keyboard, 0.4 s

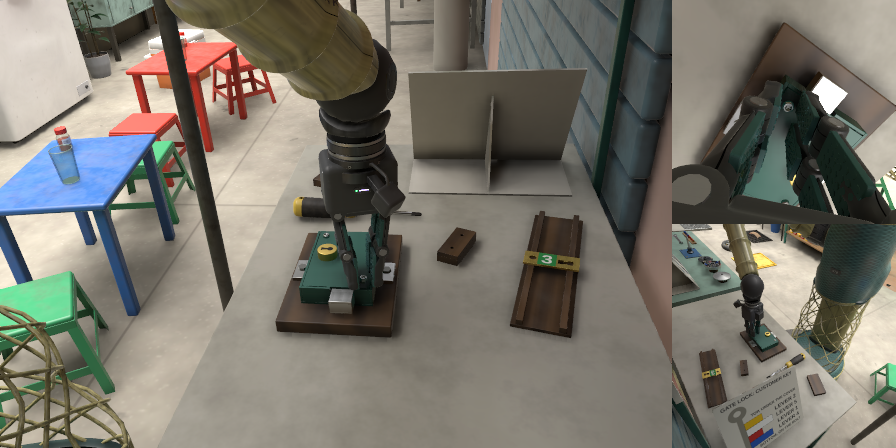R 0 414 583, -1 100 0, -99 -1 -13, 16. Camera 1276, -4 52 85, 100 8 0

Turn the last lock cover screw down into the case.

> a6 s4 i1 q46
